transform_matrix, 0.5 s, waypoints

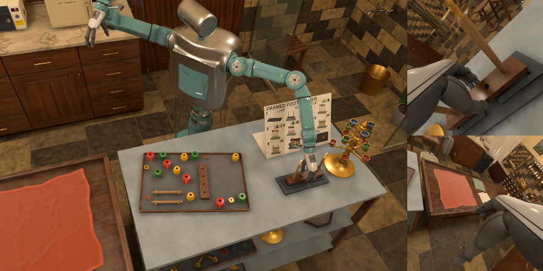R 445 -363 1315, 0 0 -100, 100 0 0, 96, tips 15 -12 123, 21 106 124, 4 106 125. L 274 780 855, 0 0 -100, -64 -77 0, 36, tips 16 -22 124, 24 -73 125, 6 -73 125. Base. Camera 1470 753 2281, -60 -29 -75, -51 86 7
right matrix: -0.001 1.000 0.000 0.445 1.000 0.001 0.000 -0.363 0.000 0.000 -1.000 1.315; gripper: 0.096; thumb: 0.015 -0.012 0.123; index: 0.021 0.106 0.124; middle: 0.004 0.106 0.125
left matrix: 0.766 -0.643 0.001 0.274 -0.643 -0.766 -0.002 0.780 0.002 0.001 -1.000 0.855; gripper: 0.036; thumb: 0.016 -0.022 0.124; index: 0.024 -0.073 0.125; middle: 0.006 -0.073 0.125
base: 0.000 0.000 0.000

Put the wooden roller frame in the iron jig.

left matrix: 0.767 -0.641 -0.021 0.274 -0.642 -0.767 -0.015 0.781 -0.007 0.025 -1.000 0.854; gripper: 0.021; thumb: 0.018 -0.047 0.117; index: 0.022 -0.059 0.122; middle: 0.006 -0.061 0.121
